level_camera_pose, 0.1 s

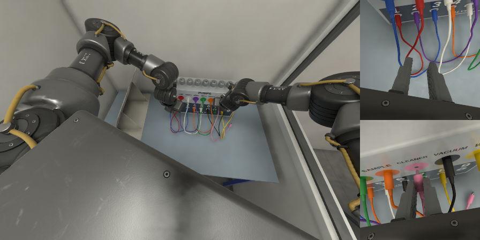R 241 581 472, 6 82 57, 99 0 -10, 12. L -25 557 415, 16 94 31, 88 0 -47, 25. Base. Head 28 58. Camera 1609, 0 85 53, 100 0 0
R560645368506582557599500490012 L494639354516594531588500453025 B500500500 E500500

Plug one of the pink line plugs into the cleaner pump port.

R561645369506582557599500490000 E500499
